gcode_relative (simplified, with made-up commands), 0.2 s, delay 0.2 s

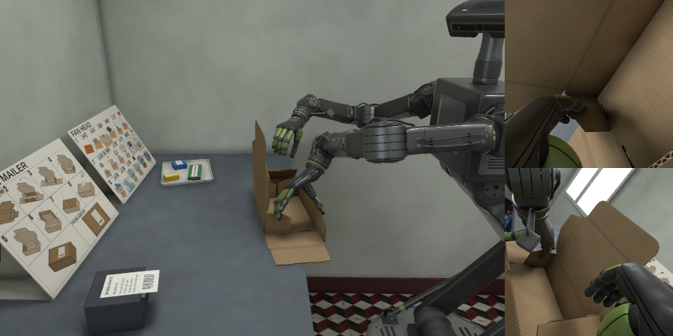R 549 -175 160, 22 36 -91, 46 78 42, 60, tips 15 9 124, 21 84 126, 4 84 125, -13 85 122, -27 83 111. L 523 89 59, -11 43 -90, -98 -18 3, 96, tips 15 18 119, 22 -112 121, 3 -113 122, -12 -113 118, -28 -110 98. Base. Camera 610 1115 605, 5 -93 -36, -100 -4 -2

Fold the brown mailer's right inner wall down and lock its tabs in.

T1 G91 G1 X15.6 Y-9.8 Z-5.9 A5.4 B-4.8 C2.3 S60.2
T2 M100 (middle) 1.2 0.6 0.8
